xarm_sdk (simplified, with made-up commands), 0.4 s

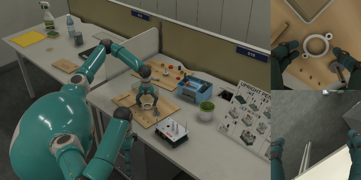R 343 -265 225, 0 0 -100, 0 100 0, 126, tips 0 -75 146, 12 74 147, -12 74 147. L 466 311 36, 0 0 -100, 98 -20 0, 70, tips 0 44 146, 12 -43 147, -12 -43 147. Base. Camera 389 -1113 1196, 1 81 -59, 100 -6 -7
right.set_servo_cartesian([342.8, -265.1, 225.3, 180.0, 0.2, -180.0])
right.set_gripper_position(850)
right.move_thumb(0.0, -74.9, 145.6)
right.move_index(11.5, 73.6, 146.7)
right.move_middle(-11.5, 73.6, 146.7)
left.set_servo_cartesian([466.2, 310.7, 36.2, 179.8, 0.1, 78.4])
left.set_gripper_position(471)
left.move_thumb(0.0, 44.2, 145.7)
left.move_index(11.5, -42.5, 146.6)
left.move_middle(-11.5, -42.9, 146.9)
base.move(0.0, 0.0, 0.0)

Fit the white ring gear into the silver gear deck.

right.set_servo_cartesian([342.8, -265.2, 225.1, 180.0, 0.1, -180.0])
left.set_servo_cartesian([468.5, 312.3, 22.3, 179.6, 0.0, 78.9])
left.set_gripper_position(473)
left.move_thumb(0.0, 44.6, 145.7)
left.move_index(11.5, -42.5, 146.8)
left.move_middle(-11.5, -43.5, 146.8)
base.move(0.1, -0.1, 0.0)
